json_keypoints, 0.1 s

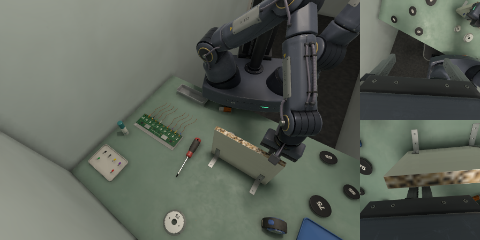R 433 73 142, -2 1 -100, -38 -92 0, 7. L 311 334 469, 0 0 -100, 0 -100 0, 110. Base. Camera 755 -134 770, -54 -20 -82, -24 97 -8
{"right": {"points": [435.3, 72.0, 262.1, 437.7, 85.6, 142.1, 427.3, 60.7, 142.1]}, "left": {"points": [311.4, 333.7, 588.6, 311.2, 268.5, 468.6, 311.2, 398.5, 468.5]}, "base": [0.0, 0.0, 0.000]}

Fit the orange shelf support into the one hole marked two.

{"right": {"points": [438.0, 71.9, 261.3, 439.9, 84.4, 141.4, 430.5, 61.7, 141.4]}, "left": {"points": [311.3, 333.4, 588.6, 311.2, 268.4, 468.6, 311.2, 398.4, 468.6]}, "base": [0.2, -0.1, 0.000]}
